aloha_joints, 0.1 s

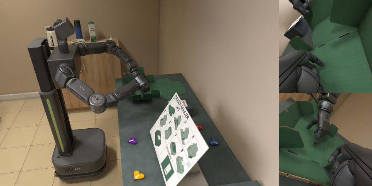R joints 62 48 -56 86 99 -68 -43, 565 -188 845, 4 10 -99, 34 93 11, 32, tips 13 9 91, 13 70 91, 5 37 63, -8 34 56, -18 33 50. L joints 85 27 -103 88 84 -37 3, 553 2 771, 1 -1 -100, -50 87 -1, 61, tips 12 11 103, 13 -87 104, 5 -37 63, -8 -33 56, -18 -33 50. Torso joints 595. Base. Camera 406 -1462 1662, 9 84 -53, 99 -12 -3
[1.486, 0.479, -1.794, 1.534, 1.469, -0.650, 0.046, 0.75, 0.012, 0.011, 0.103, 0.013, -0.087, 0.104, 0.005, -0.037, 0.063, -0.008, -0.033, 0.056, -0.018, -0.033, 0.050, 1.083, 0.836, -0.969, 1.496, 1.719, -1.183, -0.744, 0.39, 0.013, 0.009, 0.091, 0.013, 0.070, 0.091, 0.005, 0.037, 0.063, -0.008, 0.034, 0.056, -0.018, 0.033, 0.050, 0.595, 0.000, 0.000, 0.000]

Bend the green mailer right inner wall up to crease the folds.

[1.466, 0.469, -1.805, 1.516, 1.464, -0.641, 0.041, 0.56, 0.017, 0.002, 0.105, 0.015, -0.075, 0.107, 0.005, -0.037, 0.063, -0.008, -0.033, 0.056, -0.018, -0.033, 0.051, 1.166, 0.751, -0.987, 1.536, 1.662, -1.208, -0.585, 0.39, 0.013, 0.010, 0.091, 0.012, 0.069, 0.091, 0.005, 0.037, 0.062, -0.008, 0.034, 0.055, -0.018, 0.033, 0.050, 0.593, 0.000, 0.000, 0.000]
